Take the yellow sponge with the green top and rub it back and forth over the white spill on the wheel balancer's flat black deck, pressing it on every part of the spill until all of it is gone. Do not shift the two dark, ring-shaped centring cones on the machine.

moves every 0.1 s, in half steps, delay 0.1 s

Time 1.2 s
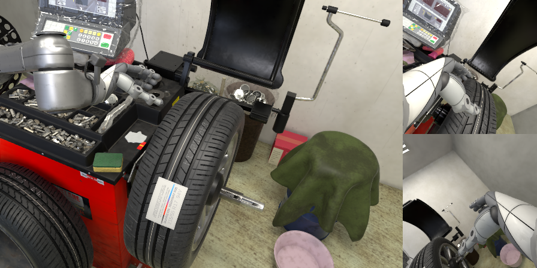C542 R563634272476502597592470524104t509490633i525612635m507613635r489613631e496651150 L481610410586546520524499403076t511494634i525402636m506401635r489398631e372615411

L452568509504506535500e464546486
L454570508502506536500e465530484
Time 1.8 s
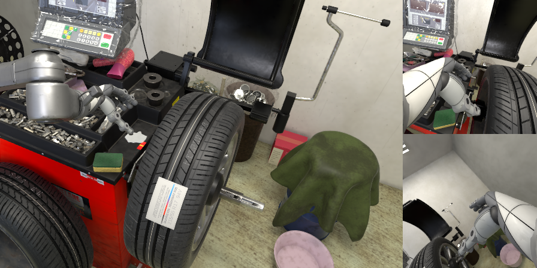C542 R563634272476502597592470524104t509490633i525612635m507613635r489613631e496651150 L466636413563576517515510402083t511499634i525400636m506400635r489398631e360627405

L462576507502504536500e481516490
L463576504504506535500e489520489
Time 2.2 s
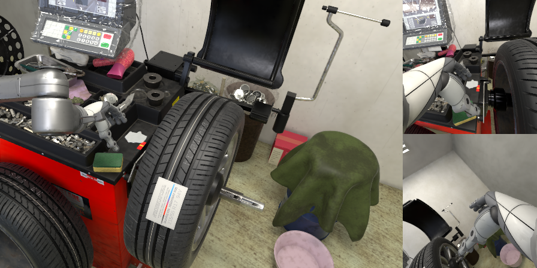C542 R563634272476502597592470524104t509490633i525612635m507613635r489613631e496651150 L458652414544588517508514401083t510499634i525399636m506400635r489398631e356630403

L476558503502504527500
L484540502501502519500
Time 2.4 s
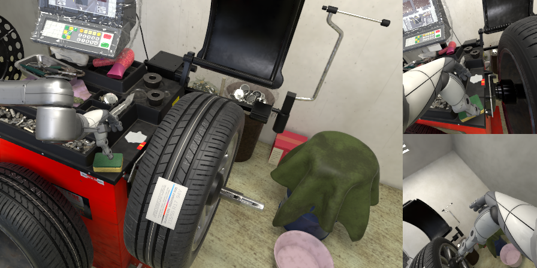C542 R563634272476502597592470524104t509490633i525612635m507613635r489613631e496651150 L455660415534593517505516401083t510499634i525399636m506400635r489398631e355629402

L491520499500502511500
hold
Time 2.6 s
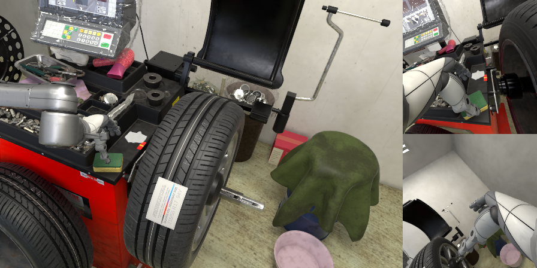C542 R563634272476502597592470524104t509490633i525612635m507613635r489613631e496651150 L453664415528594517503516401083t510499634i525399636m506400635r489398631e355627402

hold
hold
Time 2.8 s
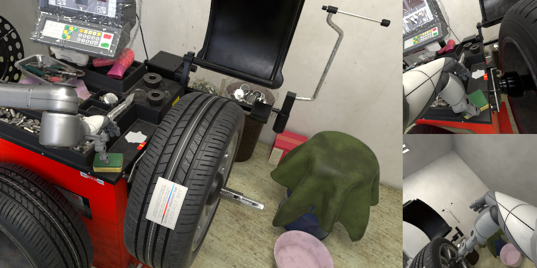C542 R563634272476502597592470524104t509490633i525612635m507613635r489613631e496651150 L453664415527595516502516401083t510499634i525399636m506400635r489398631e355627402

hold
hold
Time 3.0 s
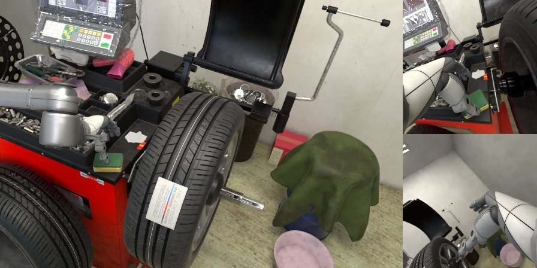C542 R563634272476502597592470524104t509490633i525612635m507613635r489613631e496651150 L453664415527595516503516401083t510499634i525399636m506400635r489398631e355627402

L499496498
hold
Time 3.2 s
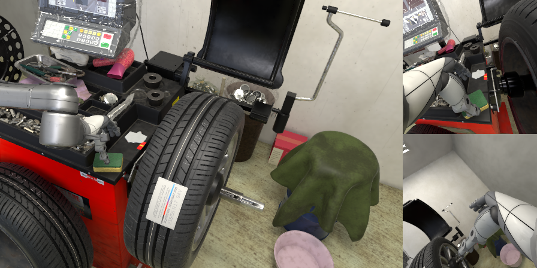C542 R563634272476502597592470524104t509490633i525612635m507613635r489613631e496651150 L453664415527595516503516401083t510499634i525399636m506400635r489398631e355627402

hold
L497500499t500502499i500499499
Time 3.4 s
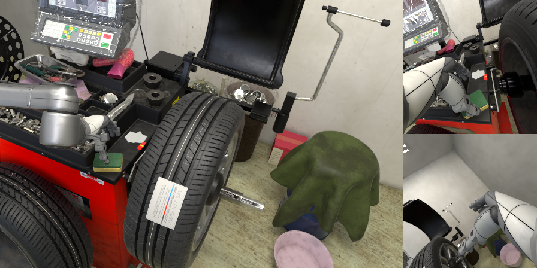C542 R563634272476502597592470524104t509490633i525612635m507613635r489613631e496651150 L453664415527595516503516401083t510499634i525399636m506400635r489398631e355627402

L501508502t500499500i500502500m500502500r500502500
L505522502t500497500i500501500
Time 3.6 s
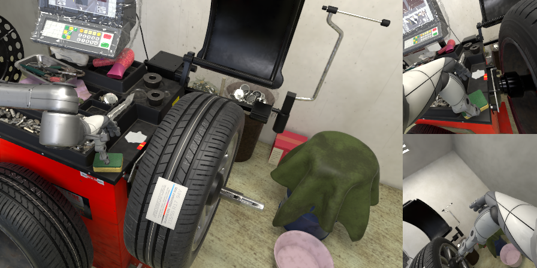C542 R563634272476502597592470524104t509490633i525612635m507613635r489613631e496651150 L453664415527595516503516401084t510499634i525399635m506400635r489399631e355627402

L505538502t500485501i500508501m500506500
L501550502t500499500i500501500m500501500
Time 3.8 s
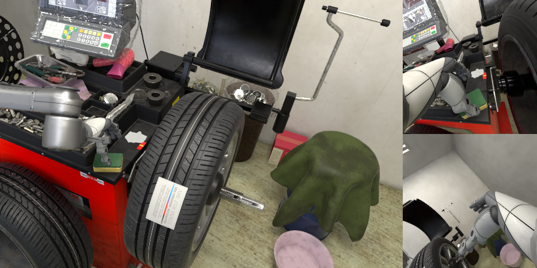C542 R563634272476502597592470524104t509490633i525612635m507613635r489613631e496651150 L454668416527595516503516401080t511497634i525401636m506401635r489400631e356627403

L500548500t500494500i500504500m500502500
L499540498t499506499i500497499m500497500
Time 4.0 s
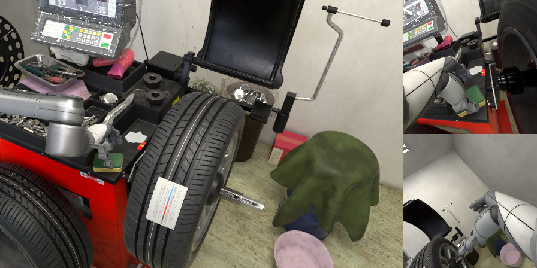C542 R563634272476502597592470524104t509490633i525612635m507613635r489613631e496651150 L454674416527595516503516401072t512492635i525404636m506403635r489400631e356629403

L499532498m500498500
L497522499
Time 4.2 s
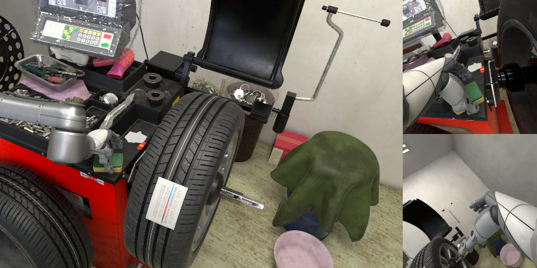C542 R563634272476502597592470524104t509490633i525612635m507613635r489613631e496651150 L454679416527595516503516401076t511495634i525402635m506402635r489400631e356631402

L497510499i500499500
hold
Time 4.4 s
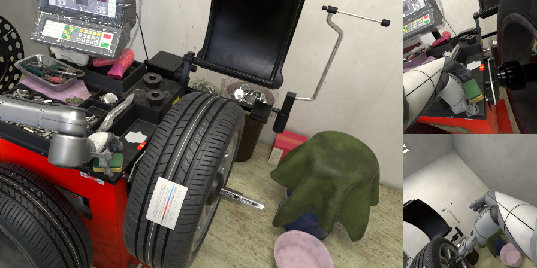C542 R563634272476502597592470524104t509490633i525612635m507613635r489613631e496651150 L454681416527595516503516401078t511496634i525402635m506401635r489400631e356631402

hold
Lt500498500i500503500m500502500r500502500
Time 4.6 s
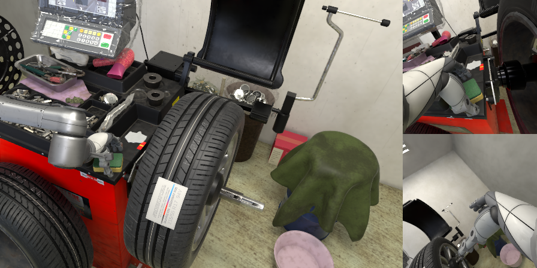C542 R563634272476502597592470524104t509490633i525612635m507613635r489613631e496651150 L454681416527595516503516401079t511496634i525401635m506401635r489400631e356631402

Lt501495500i500506500m500505500r500505500
Lt501492500i500509500m500509500r500509500
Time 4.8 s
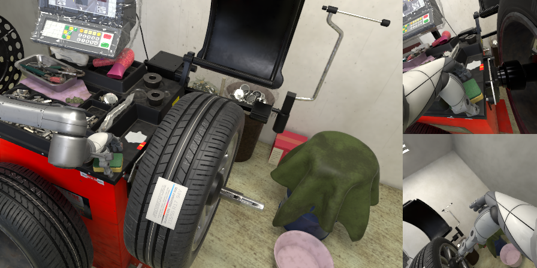C542 R563634272476502597592470524104t509490633i525612635m507613635r489613631e496651150 L454681416527595516503516401077t511496634i525403635m506402635r489401631e356631402

Lt502490500i500511500m500510500r500510500
Lt502489500i500511500m500511500r500511500
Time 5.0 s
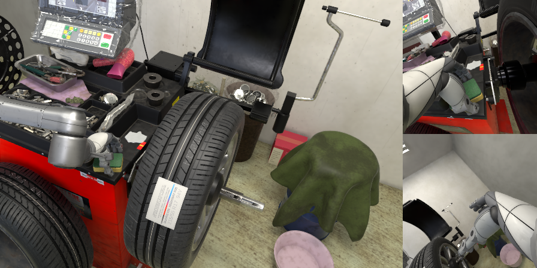C542 R563634272476502597592470524104t509490633i525612635m507613635r489613631e496651150 L454681416527595516503516401063t512489634i525411635m506410635r489409631e356631402

Lt502489500i500511500m500511500r500511500
Li500505500m500505500r500505500
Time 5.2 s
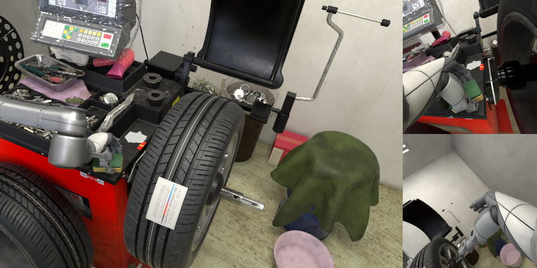C542 R563634272476502597592470524104t509490633i525612635m507613635r489613631e496651150 L454681416527595516503516401054t513485634i525415635m506415635r489414631e356631402

Lt500497500i500505500m500505500r500505500
Lt501497500
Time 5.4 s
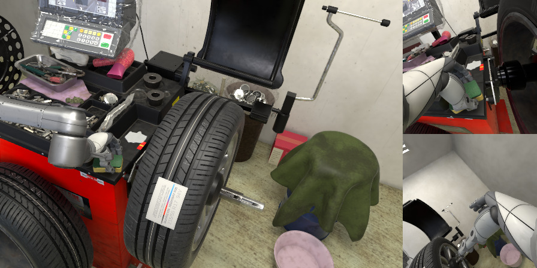C542 R563634272476502597592470524104t509490633i525612635m507613635r489613631e496651150 L454681416527595516503516401048t513482634i525419635m506418636r489417631e356631402

Lt501496500
hold
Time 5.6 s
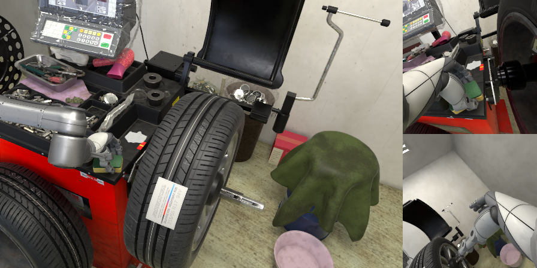C542 R563634272476502597592470524104t509490633i525612635m507613635r489613631e496651150 L454681416527595516503516401047t513482634i525420635m506419636r489419631e356631402

Li500502500r500504500
Lt501491499i499505499m500503499r500507500
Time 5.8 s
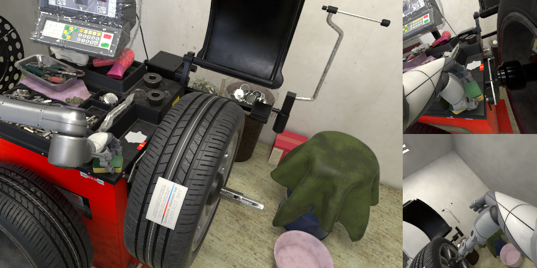C542 R563634272476502597592470524104t509490633i525612635m507613635r489613631e496651150 L454681416527595516503516401046t513482634i525420635m506419636r489420631e356631402

Lt501487498i499508499m500505499
L499496498t501487498
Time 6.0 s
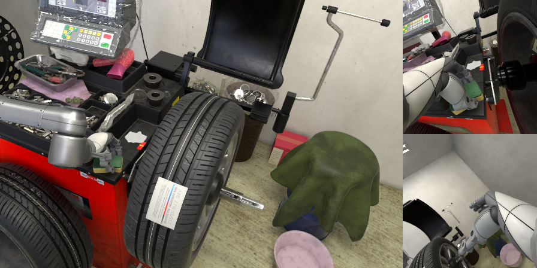C542 R563634272476502597592470524104t509490633i525612635m507613635r489613631e496651150 L454681416527595516503516401043t513480634i525422635m506420635r489423632e356631402

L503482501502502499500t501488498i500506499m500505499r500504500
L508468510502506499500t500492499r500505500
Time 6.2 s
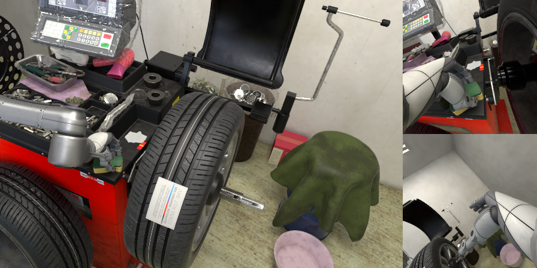C542 R563634272476502597592470524104t509490633i525612635m507613635r489613631e496651150 L454680416527595516502516401037t514477634i524425635m506422635r489424632e356631402

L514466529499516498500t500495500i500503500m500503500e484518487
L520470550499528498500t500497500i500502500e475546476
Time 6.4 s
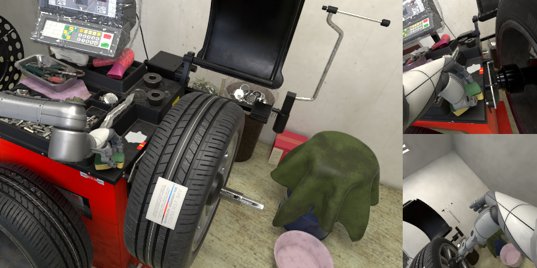C542 R563634271476502597592470524104t509490633i525612635m507613635r489613631e496651150 L456676419529595515497517401035t514476634i525426635m506424635r489426632e354632401

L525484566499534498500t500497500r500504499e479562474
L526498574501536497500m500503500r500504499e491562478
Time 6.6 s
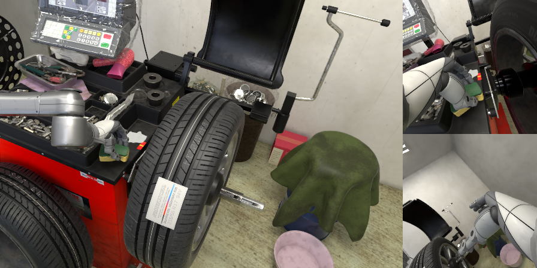C542 R563634272476502597592470524104t509490633i525612635m507613635r489613631e496651150 L459674426530595510484516403037t514478634i525426635m506424635r489427632e352638399

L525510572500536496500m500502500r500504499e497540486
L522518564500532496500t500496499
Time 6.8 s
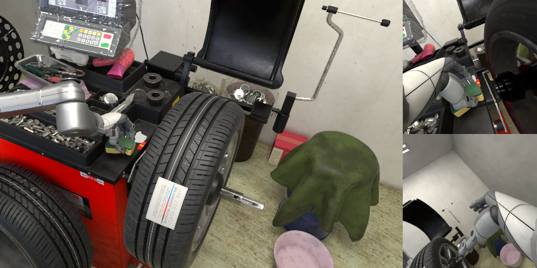C542 R563634272476502597592470524104t509490633i525612635m507613635r489613631e496651150 L462674433532595507474516405037t514478635i525426635m506424636r489428632e352641398

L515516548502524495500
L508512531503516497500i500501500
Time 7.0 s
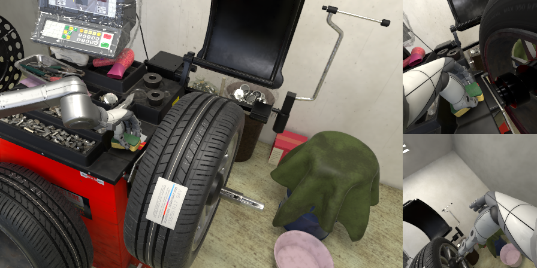C542 R563634272476502597592470524104t509490633i525612635m507613635r489613631e496651150 L464677439533594503464516408038t514479634i525426635m506425636r489428632e352642397

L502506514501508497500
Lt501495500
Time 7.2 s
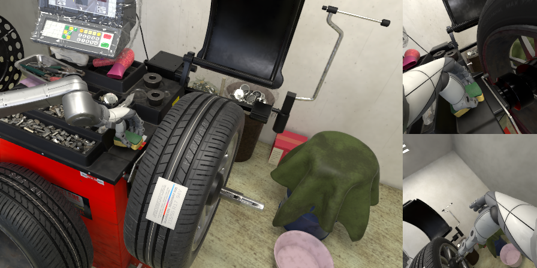C542 R563634272476502597592470524104t509490633i525612635m507613635r489613631e496651150 L465678442534594502459517410038t514480634i525426635m506425636r489428632e352642398

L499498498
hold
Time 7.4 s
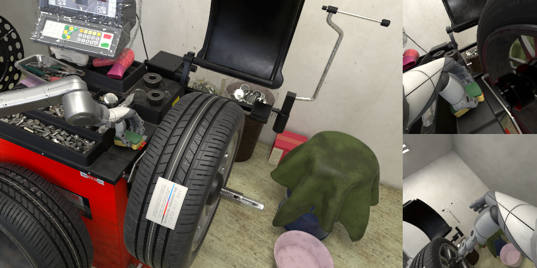C542 R563634272476502597592470524104t509490633i525612635m507613635r489613631e496651150 L465678442535594502459517410039t514480634i525425635m506425636r489428632e352642397

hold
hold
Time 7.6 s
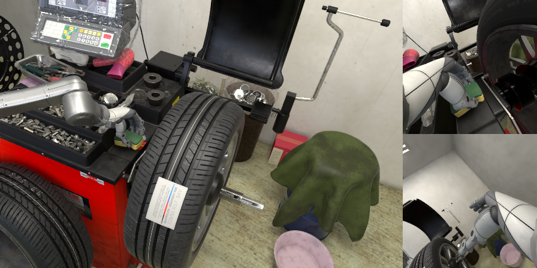C542 R563634272476502597592470524104t509490633i525612635m507613635r489613631e496651150 L465678442535594502459517410039t513480635i525425635m506425636r489428632e352642397

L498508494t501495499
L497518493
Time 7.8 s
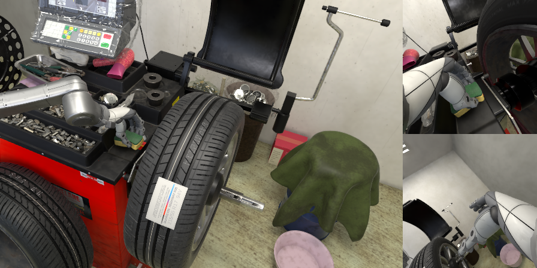C542 R563634272476502597592470524104t509490633i525612635m507613635r489613631e496651150 L465678442535594502459517410039t513480635i525425635m506425636r489428632e352642397

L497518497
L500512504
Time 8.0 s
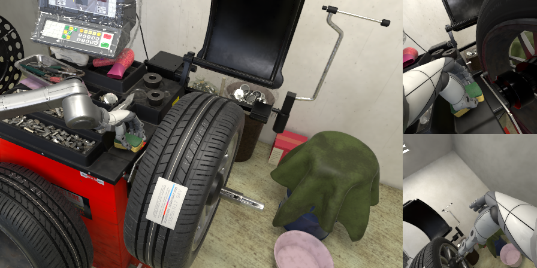C542 R563634272476502597592470524104t509490633i525612635m507613635r489613631e496651150 L465681441535594502459517410039t513480634i525425635m506425636r489428632e352643397

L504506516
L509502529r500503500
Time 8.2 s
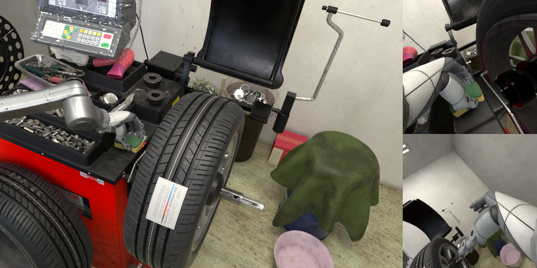C542 R563634271476502597592470524104t509490633i525612635m507613635r489613631e496651150 L465682442535594502459517410040t513481634i525425635m506425636r489429632e352644397

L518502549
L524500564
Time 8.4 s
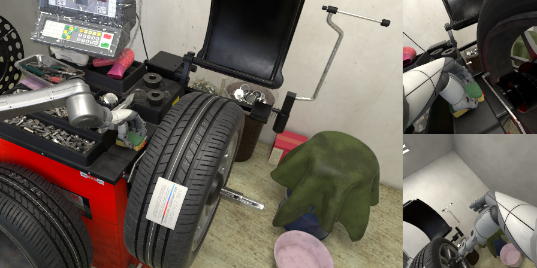C542 R563634272476502597592470524104t509490633i525612635m507613635r489613631e496651150 L467682446535594502459517410040t513481634i525425635m506425636r489429632e354644398

L522500558
L514500540
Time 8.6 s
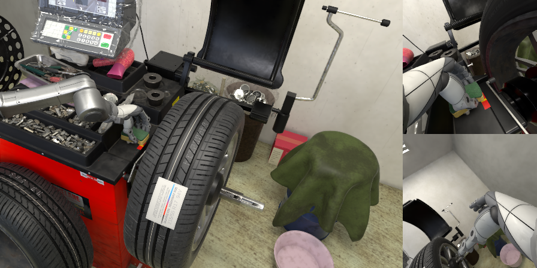C542 R563634272476502597592470524104t509490633i525612635m507613635r489613631e496651150 L470682455534594501459516410040t513481634i525425635m506425636r489430632e359642402

L500498506
L488498475
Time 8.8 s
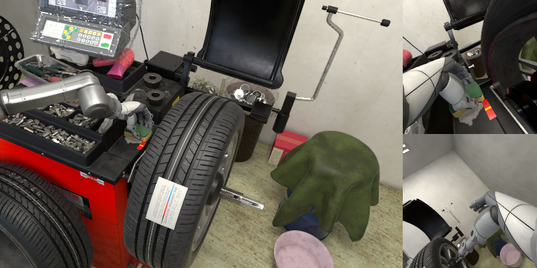C542 R563634272476502597592470524104t509490633i525612635m507613635r489613631e496651150 L470682456535594502459517410040t513481634i525425635m506425636r489430632e360641403

L478498446
L474500431e466512475
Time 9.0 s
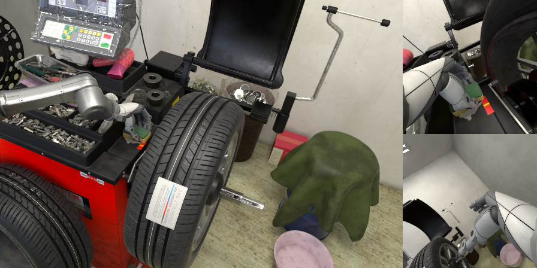C542 R563634272476502597592470524104t509490633i525612635m507613635r489613631e496651150 L468682451535594502459517410039t513480634i525425635m506424636r489429632e357642401

L477500438e471514477
L488500455e486512486
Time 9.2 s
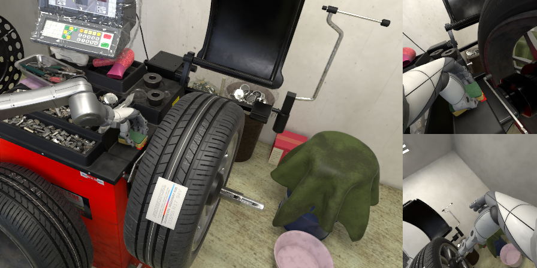C542 R563634271476502597592470524104t509490633i525612635m507613635r489613631e496651150 L467682446535594502459518410039t513480634i525425635m506424636r489429632e355643399

L501500487
L515500520
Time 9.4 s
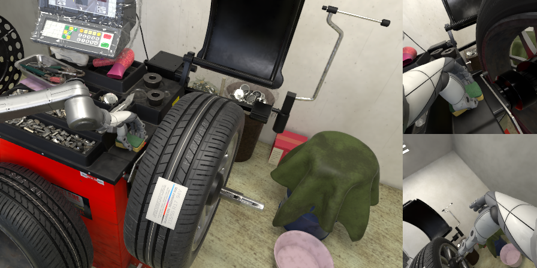C542 R563634271476502597592470524104t509490633i525612635m507613635r489613631e496651150 L466682443535594502459518410039t513480634i525425635m506425636r489429632e353644397

L523500547
L526498563
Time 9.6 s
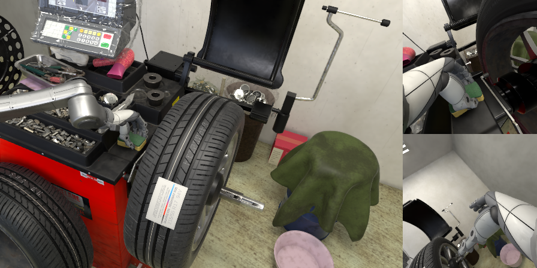C542 R563634272476502597592470524104t509490633i525612635m507613635r489613631e496651150 L469682448535594502459517410040t513481634i525425635m506425636r489430632e357643400

L521500556
L513498538
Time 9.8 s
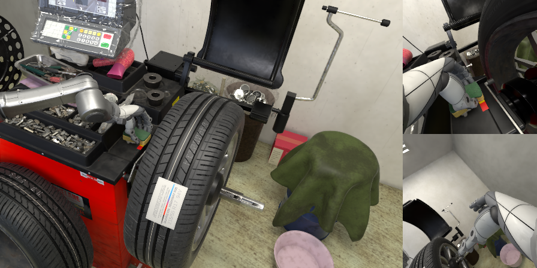C542 R563634272476502597592470524104t509490633i525612635m507613635r489613631e496651150 L471682454534594501459517410040t513481634i525425635m506425636r489430632e360642403

L500498504
L487498473
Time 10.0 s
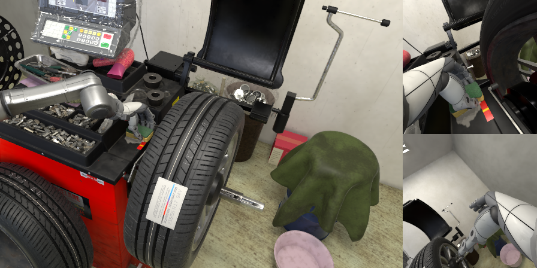C542 R563634272476502597592470524104t509490633i525612635m507613635r489613631e496651150 L472682456534594501459517410040t513481634i525425635m506425636r489430632e362642403

L478498446
L472500431
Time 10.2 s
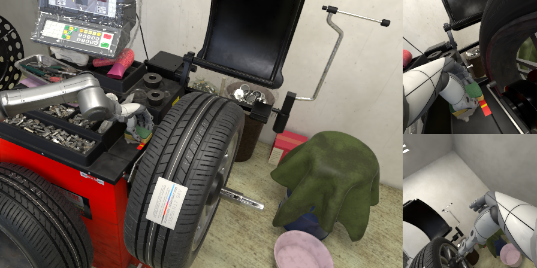C542 R563634272476502597592470524104t509490633i525612635m507613635r489613631e496651150 L470682452535594502459517410040t513481634i525425635m506424636r489429632e360642402

L474500437
L483500453
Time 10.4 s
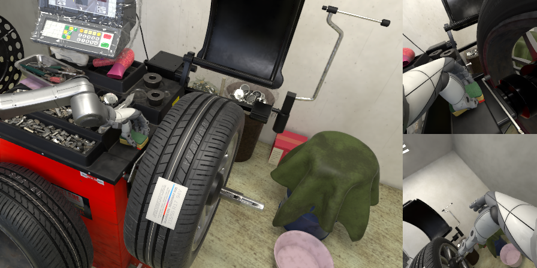C542 R563634272476502597592470524104t509490633i525612635m507613635r489613631e496651150 L468682445535594503459518410039t513480634i525425635m506424636r489429632e356643400

L489500474
hold
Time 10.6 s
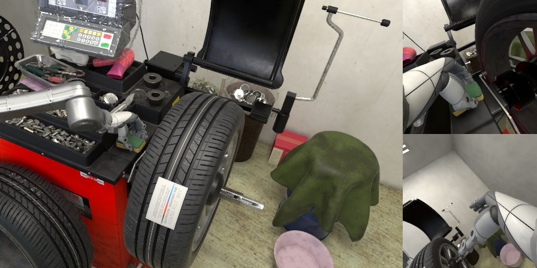C542 R563634272476502597592470524104t509490633i525612635m507613635r489613631e496651150 L466682441535594502459518410039t513480634i525425635m506424636r489429632e353643397

L498500494
hold
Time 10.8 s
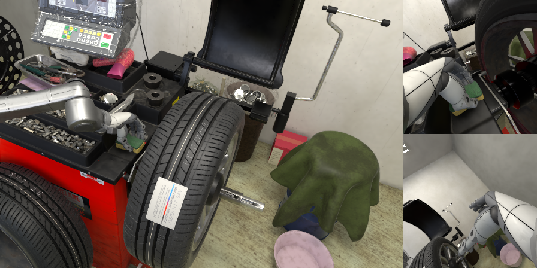C542 R563634272476502597592470524104t509490633i525612635m507613635r489613631e496651150 L466682441535594502459517410039t513480634i525425635m506424636r489429632e353643397

L498498494
L496486491500498500500
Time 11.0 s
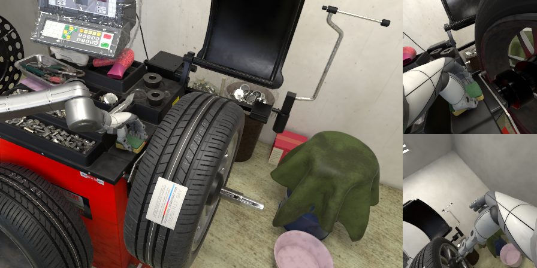C542 R563634272476502597592470524104t509490633i525612635m507613635r489613631e496651150 L466682441535594502459517410039t514480634i525425635m506424636r489429632e353643397

L493474483500494500500
L488464470501484502500
